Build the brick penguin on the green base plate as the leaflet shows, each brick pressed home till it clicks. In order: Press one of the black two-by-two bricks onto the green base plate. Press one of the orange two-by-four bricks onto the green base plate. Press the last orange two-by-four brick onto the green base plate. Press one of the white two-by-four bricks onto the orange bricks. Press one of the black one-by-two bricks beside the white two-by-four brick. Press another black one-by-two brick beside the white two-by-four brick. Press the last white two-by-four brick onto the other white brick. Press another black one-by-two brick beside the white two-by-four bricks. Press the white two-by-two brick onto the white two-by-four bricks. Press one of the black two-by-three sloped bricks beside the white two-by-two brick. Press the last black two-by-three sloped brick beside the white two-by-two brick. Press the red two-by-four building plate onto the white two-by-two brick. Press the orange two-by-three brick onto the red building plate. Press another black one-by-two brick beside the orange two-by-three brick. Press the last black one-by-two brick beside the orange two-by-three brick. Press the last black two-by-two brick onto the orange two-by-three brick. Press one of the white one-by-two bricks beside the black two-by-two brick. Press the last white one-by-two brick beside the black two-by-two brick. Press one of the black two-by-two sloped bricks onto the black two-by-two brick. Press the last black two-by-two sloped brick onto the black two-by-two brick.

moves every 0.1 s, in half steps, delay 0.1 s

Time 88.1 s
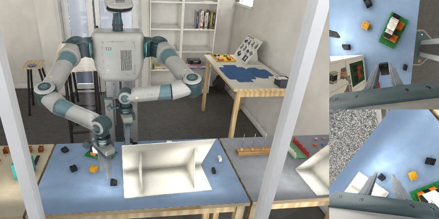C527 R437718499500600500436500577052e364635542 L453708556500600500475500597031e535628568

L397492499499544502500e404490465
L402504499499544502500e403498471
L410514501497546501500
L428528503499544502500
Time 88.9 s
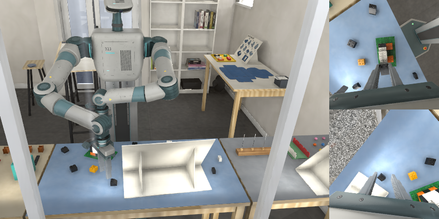C527 R437718499500600500436500577052e364635542 L424713555500600500527500596031e507629560

L501510503
hold
hold
hold
hold
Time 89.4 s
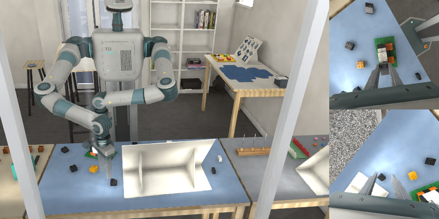C527 R437718499500600500436500577052e364635542 L424716555500600500530500595031e506631560

hold
L504498502
R503498503
hold
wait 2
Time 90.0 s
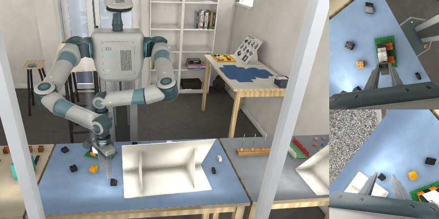C527 R437718499500600500436500577052e365635542 L424716555500600500530500595031e507631560

L496504505
L493508506
L493510506
L494508504
L497506503
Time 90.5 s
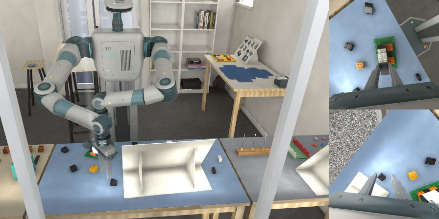C527 R437718499500600500436500577052e365635542 L423717556500600500530500595031e506632560

L499504502
L501504503
L501504503
L501510503
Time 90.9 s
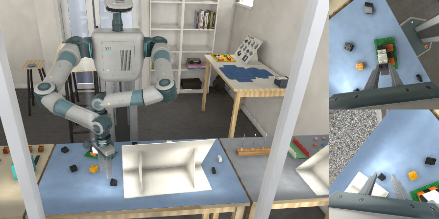C527 R437718499500600500436500577052e365635542 L422718556500600500530500595031e505633561

L501516503
L501522503
L501522503
R500498500 L501522503
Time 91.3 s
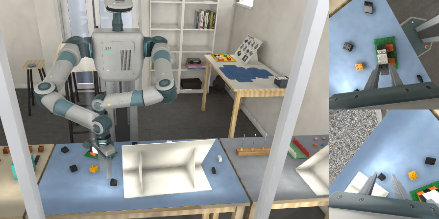C527 R437718499500600500436500577052e365635542 L423720556500600500530500595031e505634561

L501520503
L501512503500498500500
L501504503
L501502503
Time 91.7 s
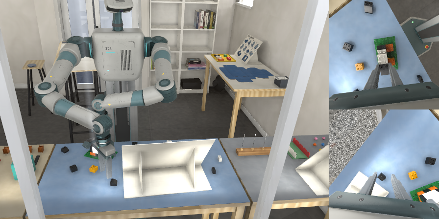C527 R437718499500600500436500577052e365635542 L423720556500600500530500595031e505634561

hold
hold
L501502503500500500518
hold
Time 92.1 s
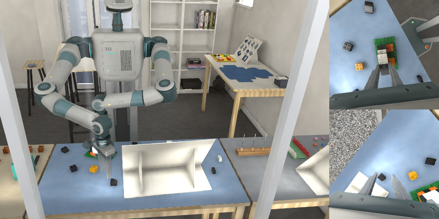C527 R437718499500600500436500577052e365635542 L422720556500600500530500596031e505634561

hold
hold
L501494503
L501474503
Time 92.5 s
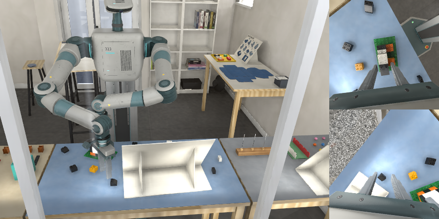C527 R437718499500600500436500577052e365635542 L423720556500600500530500596049e505634561

L507452503
L537440510500498500500
L578444518500496500500e579456505
L611460526500494500500e611464517
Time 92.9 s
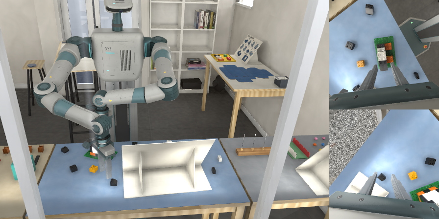C527 R437718499500600500436500577052e365635542 L426712556500600500529500596049e507630560

L629480530500494500503
L635498531501494498500
L637508531501494498500
L635514531501494498500
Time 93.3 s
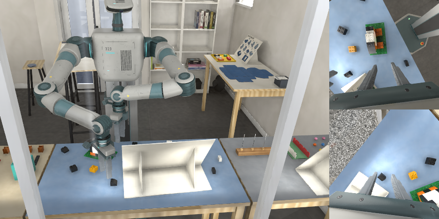C527 R437718499500600500436500577052e365635542 L448709561500600499525501597052e528625565

L635514532501494498500
L635514531501494498500
L635514531501494498500
L635514531502494501500e614488593
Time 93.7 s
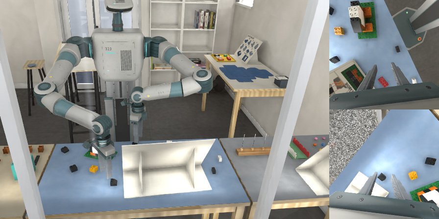C527 R437718499500600500436500577052e365635542 L472712566500600499522501598052e551625576

L635514531500492500500e609484600
L635512531e603480606
L635514532501494498500e594480608
L634512530501494498500
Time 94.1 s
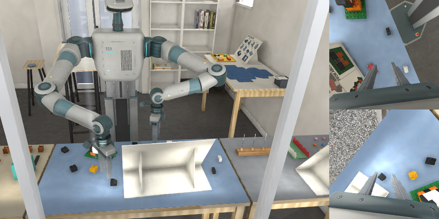C527 R437718499500600500436500577052e365635542 L497714571500600499518501598052e571623594

L634514530501494498500
L634512530500494500500
L634514530500494500500
L633512532501494498500
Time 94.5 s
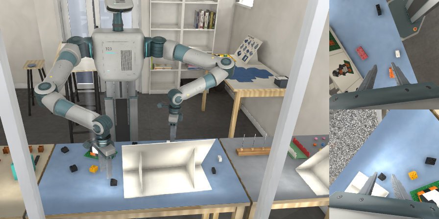C527 R437718499500600500436500577052e365635542 L521717576499600500514500599052e586619616

L634512530499494497500
L634512530499494497500e533478603
L632514529498492499500
L619518528
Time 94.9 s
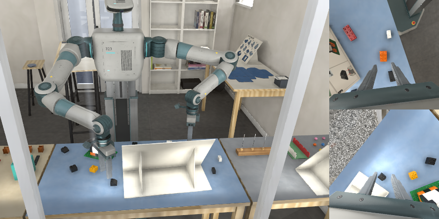C527 R437718499500600500436500577052e365635542 L545720581500600500511500599052e595616637

L603524525501494498500
L576530517501494498500
L550532510501494498500
L526522505
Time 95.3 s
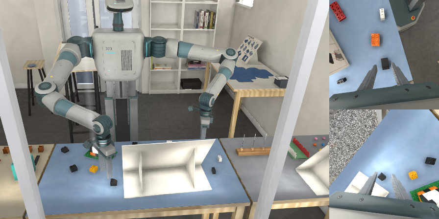C527 R437718499500600500436500577052e365635542 L562725585500600500507500600052e597614649

hold
L501500503
hold
hold
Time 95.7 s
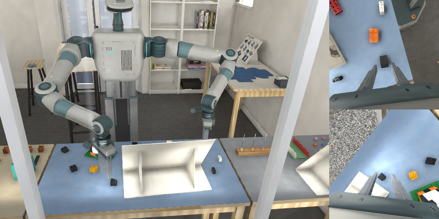C527 R437718499500600500436500577052e365635542 L565727585500600500506500600052e597615650

hold
hold
L496498500
hold
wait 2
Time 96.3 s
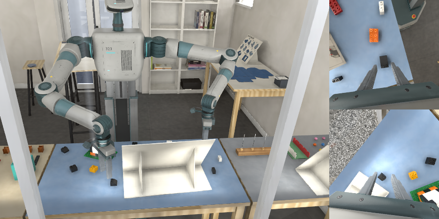C527 R437718499500600500436500577052e365635542 L564727585500600500506500600052e597615650

L496514505500498500500
L493530506
L494540504500498500500
L495538502
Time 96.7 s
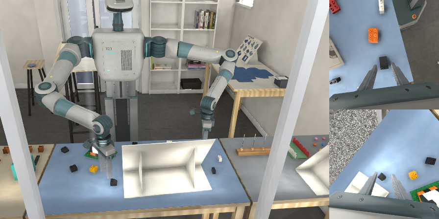C527 R437718499500600500436500577052e365635542 L564730586500600500505500600052e597616649

L499528502
L499516502
hold
hold
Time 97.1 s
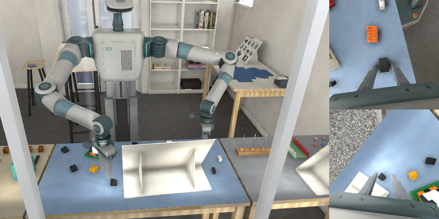C527 R437718499500600500436500577052e365635542 L564736586500600500505500600052e596618647

hold
L497498501500500500460
L497498501500500500460
L497498501500500500468
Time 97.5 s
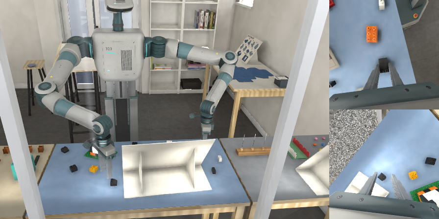C527 R437718499500600500436500577052e365635542 L564736586500600500505500600031e596618647

hold
L499484502
L499462502
L480440500
L450428495500502500500e502476495
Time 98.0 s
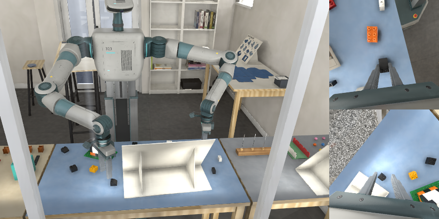C527 R437718499500600500436500577052e365635542 L564733586500600500505500600031e597617648

L414432487500506500500
L387450482500506500500
L370466481500506500500
L364476480500506500500
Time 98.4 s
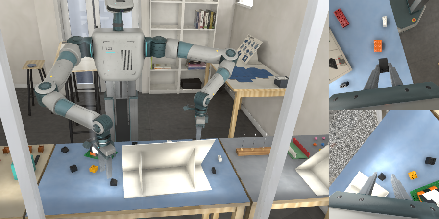C527 R437718499500600500436500577052e365635542 L552722584500600499507501600031e596615644

L361478481500506500500e465518388
L361478481502506501500e458516380
L362478479501506503500e448516378
L362480479501506503500e440516376
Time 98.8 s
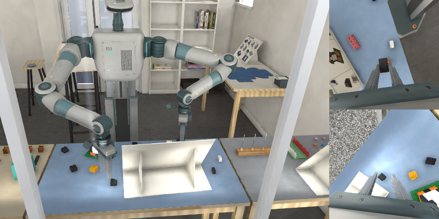C527 R437718499500600500436500577052e365635542 L528718580501600500510500599031e591618626

L362480479499506502500e430522378
L363478482500506500500e420518376
L363478482500506500500
L364480480500506500500
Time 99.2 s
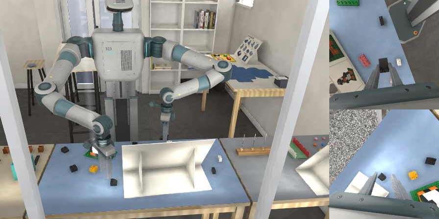C527 R437718499500600500436500577052e365635542 L504715576500600500514500599031e579621604

L362480479500506500500
L363480482500506500500
L361478481499506502500
L363478482499506502500
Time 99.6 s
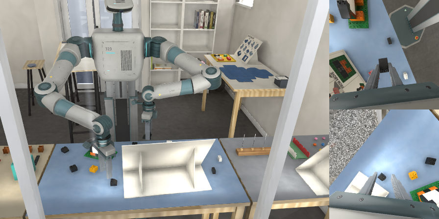C527 R437718499500600500436500577052e365635542 L480712572501600500518500598031e561624584

L364478480499506502500e375502422
L364480480
L362482479499506502500
L364486480499506502500
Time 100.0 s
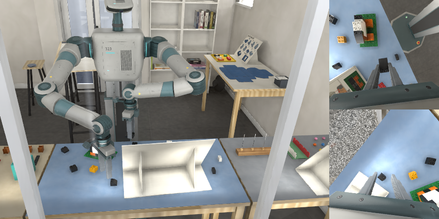C527 R437718499500600500436500577052e365635542 L456708568500600500521500598031e539625569

L364490480499506502500
L364494480499506502500
L364500480497506501500
L366504481497506501500
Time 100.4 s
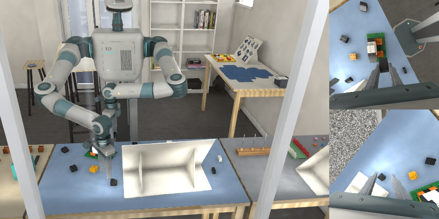C527 R437718499500600500436500577052e365635542 L432707564500600501525499597031e515627561

L380514483497506501500
L403530487499506502500e404518498
L438542492
L469546495
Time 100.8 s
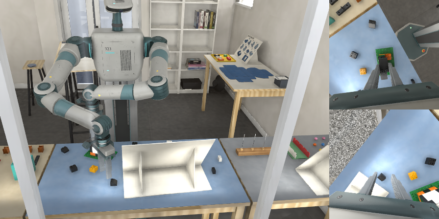C527 R437718499500600500436500577052e365635542 L410709561500600500528500596031e493629559

L494536499497502501500
hold
hold
L501500503500500500500
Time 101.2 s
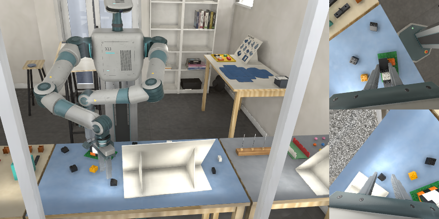C527 R437718499500600500436500577052e365635542 L406716560500600500529500596031e489633560

hold
hold
L507504503
L514508504
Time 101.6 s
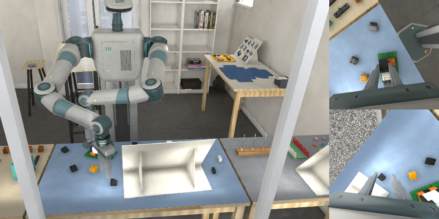C527 R437718499500600500436500577052e365635542 L405716560500600500529500596031e489633560

L514510504
L510508502
hold
L502502501
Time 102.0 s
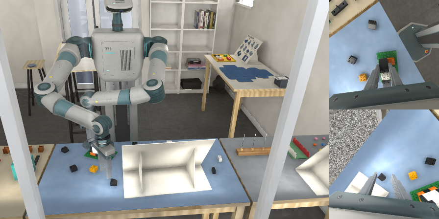C527 R437718499500600500436500577052e365635542 L407718560500600500529500596031e490634560

L502502501
L501504503
L501510503
L501516503
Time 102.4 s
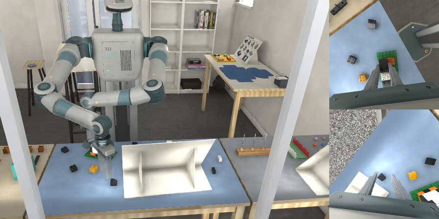C527 R437718499500600500436500577052e365635542 L407719560500600500529500596031e490634560

L501520503
L501522503
L501520503
L501518503
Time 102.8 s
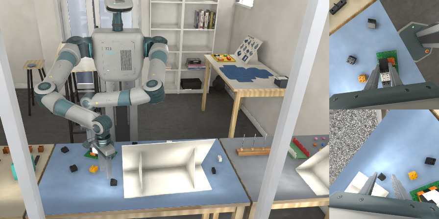C527 R437718499500600500436500577052e365635542 L407720560500600500530500596031e490635560

L501510503
L501502503
L501500503
hold
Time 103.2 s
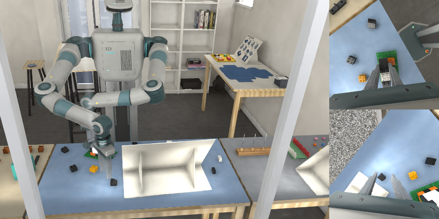C527 R437718499500600500436500577052e365636542 L407720560500600500530500596031e490635560

hold
hold
hold
L501500503500500500518
hold
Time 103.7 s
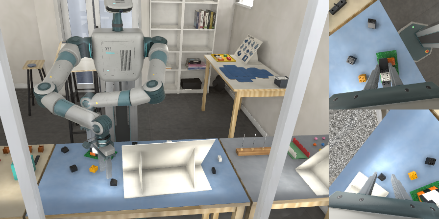C527 R437718499500600500436500577052e365635542 L407720560500600500529500596031e490635560

hold
hold
L501494503
L501474503
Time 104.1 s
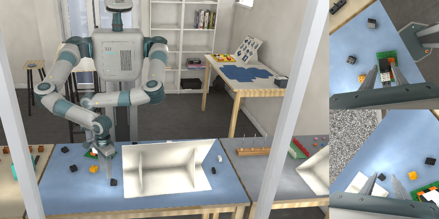C527 R437718499500600500436500577052e365635542 L407720560500600500529500596049e490635560

L508452501500496500500
L538440498500490500500
L577442495502484501500
L612460491502482501500
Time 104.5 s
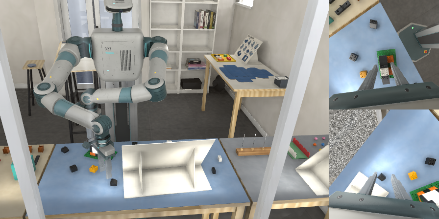C527 R437718499500600500436500577052e365635542 L411712560500600500526500597049e492632559

L632478490500480500503e627478511
L638492490500480500500e629484521
L638498490501480498500e632486529
L637510489501480498500e629496539
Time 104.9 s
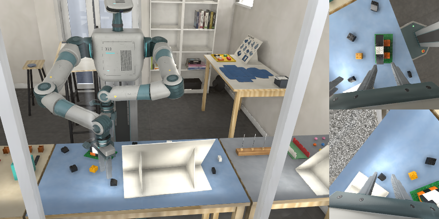C527 R437718499500600500436500577052e365635542 L433708558499600500514501599052e514627561

L637522489501480498500e622504546
L637530489501480498500e617508553
L634532490500480500500e616504559
L635532489500480500500e609506565
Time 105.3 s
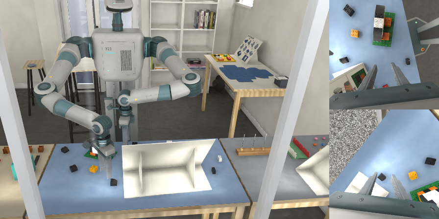C527 R437718499500600500436500577052e365635542 L457712555500600500502500600052e536627568

L633532488500480500500e605506569
L634534490501480498500e594504569
L629536491501480498500
L619538490501480498500
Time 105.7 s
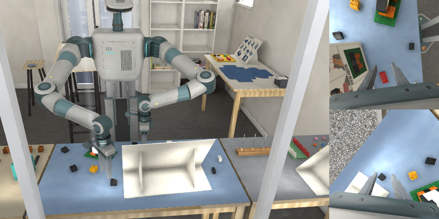C527 R437718499500600500436500577052e365635542 L481719553500600500490500599052e556628580

L601540491500480500500
L575540494498480499500
L547538497498480499500
L522524499
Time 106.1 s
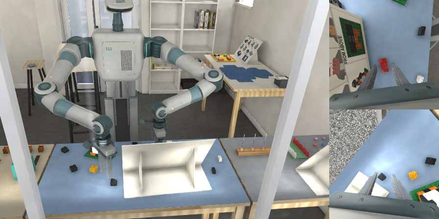C527 R437718499500600500436500577052e365635542 L498726552500600500477499597052e567630591

L509512500
hold
hold
hold
L496512505
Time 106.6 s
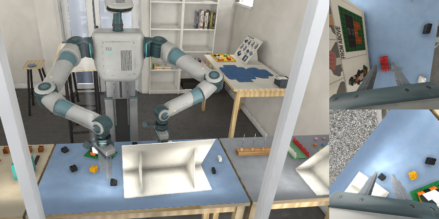C527 R437718499500600500436500577052e365635542 L501729551500600500473500596052e568631593

L495526506500498500500
L495534506
L498532504
L498524504
